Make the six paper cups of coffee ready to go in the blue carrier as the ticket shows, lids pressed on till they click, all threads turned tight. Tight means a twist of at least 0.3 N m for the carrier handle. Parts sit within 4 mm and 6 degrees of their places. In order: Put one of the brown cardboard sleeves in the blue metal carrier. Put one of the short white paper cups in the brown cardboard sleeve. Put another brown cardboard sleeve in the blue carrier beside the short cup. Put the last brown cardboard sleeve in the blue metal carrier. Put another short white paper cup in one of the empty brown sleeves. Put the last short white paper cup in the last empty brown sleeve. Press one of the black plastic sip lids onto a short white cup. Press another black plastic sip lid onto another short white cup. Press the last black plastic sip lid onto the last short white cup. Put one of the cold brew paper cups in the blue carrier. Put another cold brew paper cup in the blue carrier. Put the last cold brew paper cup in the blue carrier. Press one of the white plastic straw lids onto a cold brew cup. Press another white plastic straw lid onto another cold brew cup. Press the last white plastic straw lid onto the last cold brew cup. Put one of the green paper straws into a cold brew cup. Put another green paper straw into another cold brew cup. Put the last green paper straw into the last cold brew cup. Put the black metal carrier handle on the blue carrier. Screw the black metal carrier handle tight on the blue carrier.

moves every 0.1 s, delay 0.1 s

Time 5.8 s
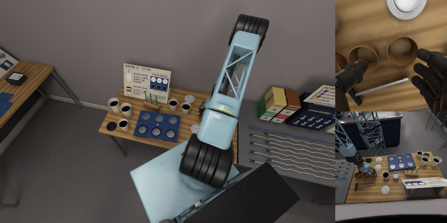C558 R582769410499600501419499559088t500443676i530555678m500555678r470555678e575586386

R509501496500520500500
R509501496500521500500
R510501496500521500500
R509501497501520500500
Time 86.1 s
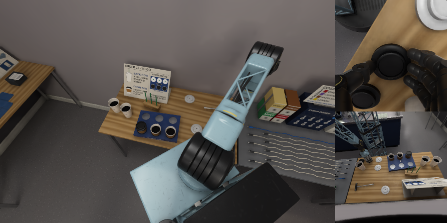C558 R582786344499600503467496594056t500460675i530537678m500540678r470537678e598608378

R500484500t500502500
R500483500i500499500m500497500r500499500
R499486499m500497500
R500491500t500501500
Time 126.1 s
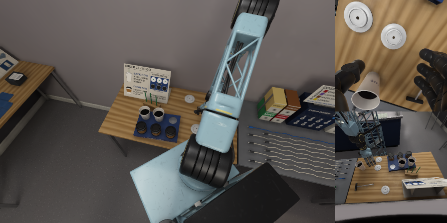C558 R571750382500600501485499599100t500438676i530560678m500561678r470560678e574564376

R557500485
R557500484
R554500485
R546503487
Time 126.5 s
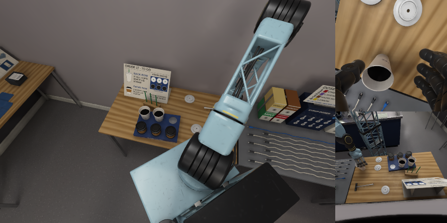C558 R591749377500600501485499599100t500438676i530560678m500561678r470560678e588565368

R535507491
R520512495499500499500
R509513499
R501509500
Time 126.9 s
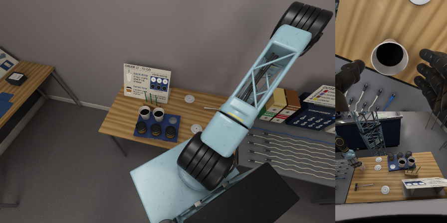C558 R606752373500600500485500599100t500438676i530560678m500561678r470560678e598568362

hold
hold
hold
hold
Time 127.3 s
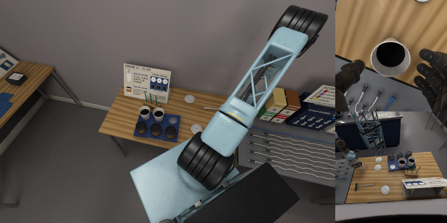C558 R606754373500600500485500599100t500438676i530560678m500561678r470560678e598570363

hold
R500506500
R500512500
R500520500
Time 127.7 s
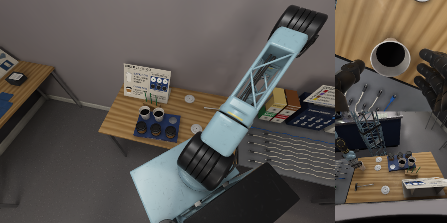C558 R607755373500600500485500599100t500438676i530560678m500561678r470560678e599570364

R499523499t500501500i500498500r500498500
R499521499t500505500i500494500m500496500r500495500
R499514500t500508500i500491500m500492500r500491500
R500507500t500511500i500489500m500489500r500489500
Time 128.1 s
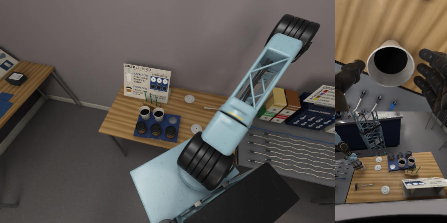C558 R606763372500600500485500599099t500438676i530558678m500560678r470559678e601578366

Rt500509500i500489500m500489500r500489500
Rt500507500i500488500m500489500r500489500
Rt500493500i500488500m500489500r500488500
Rt500501500i500501500m500500499r500501500
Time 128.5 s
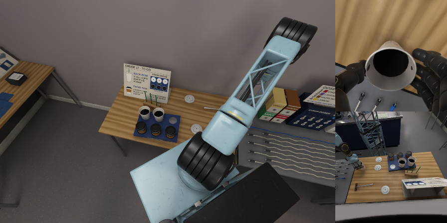C558 R606765372500600500485500599079t500447676i530544678m500549679r470544678e601580367

Rt500505499i500503500m500500499r500502500
Rt500510500i500503500r500503500
Rt500507500m500499500
Rt500506500i500498500m500495500r500498500
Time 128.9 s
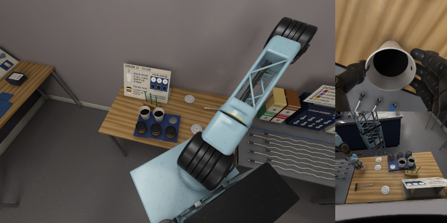C558 R606765372500600500485500599078t500448676i530544678m500550678r470544678e601580367

R500497501m500493500
R500494501i500498500r500498500
R500488500t500505500i500498500r500498500
R499482499m500493500
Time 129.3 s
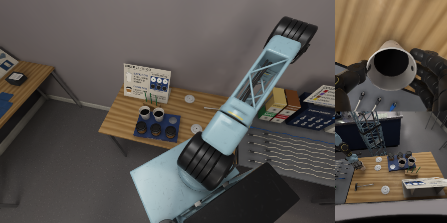C558 R606764372500600500485500599077t500449676i530542678m500550678r470542678e601578366

R500479500i500498500
R500482500t500505500r500498500
R500489500
hold
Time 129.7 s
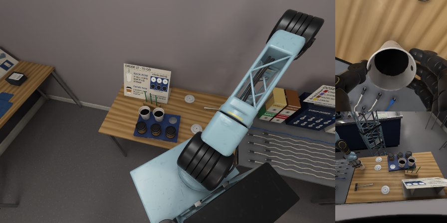C558 R606757372500600500485500599076t500450676i530541678m500549679r470541678e599572364

Rt500506499m500492499
hold
hold
hold
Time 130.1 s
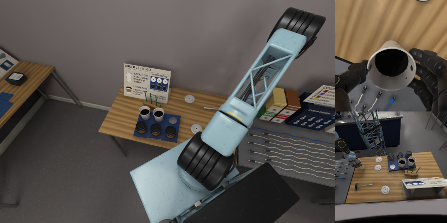C558 R606757372500600500485500599075t500451676i530541678m500549679r470541678e599572364

hold
hold
hold
R499494500
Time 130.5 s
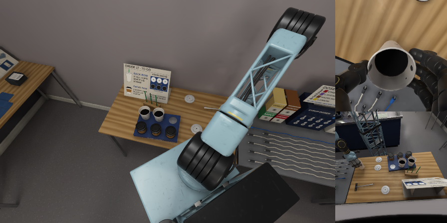C558 R606757372500600500485500599074t500451676i530541678m500548678r470541678e599572364

R497489500
R491485502
R484486505
R472490509
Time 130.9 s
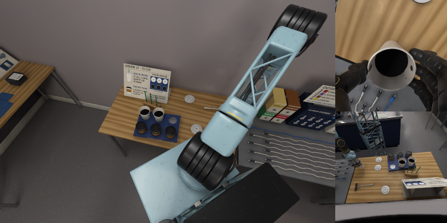C558 R605753373500600500485500599074t500451676i530540678m500548678r470541678e597569364

R462495512
R452496515501500500500
R446496516
R443496517
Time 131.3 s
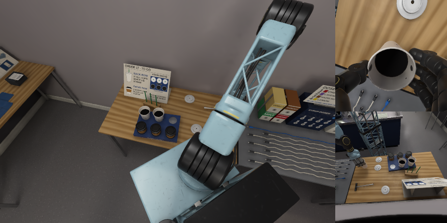C558 R588750378500600501485499599074t500451676i530540678m500548678r470541678e582565372

R442497518
R442497518
R442496517e454497516
R442496517e453497514
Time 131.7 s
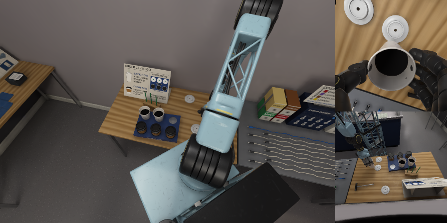C558 R568750385501600501485499599074t500451676i530540678m500548678r470541678e567564379

R440496518501500501500e449497512
R438496519e442497511
R441496517e442498508
R443495518e441497505
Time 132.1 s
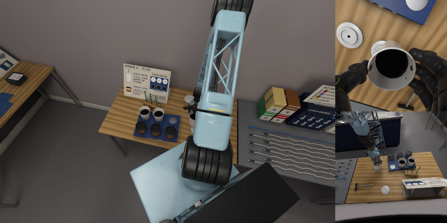C558 R545748392500600501485499599074t500451676i530540678m500548678r470541678e547563385

R445496518e443498502
R449496516501500500500e448499499
R456498513
R468502509
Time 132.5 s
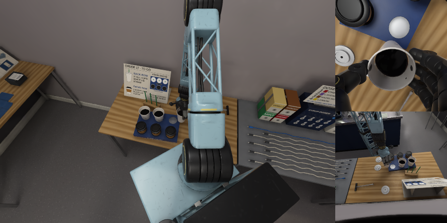C558 R521747400500600502485498599074t500451676i530540678m500548678r470541678e520563386

R479507507
R489510504
R495511502
hold
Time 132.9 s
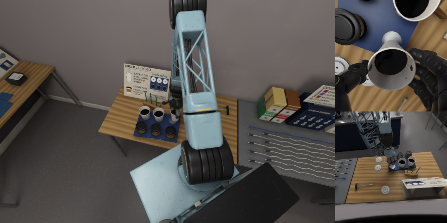C558 R513750403500600502485498599074t500451676i530540678m500548678r470541678e514567388

R500502499
hold
hold
R500499500
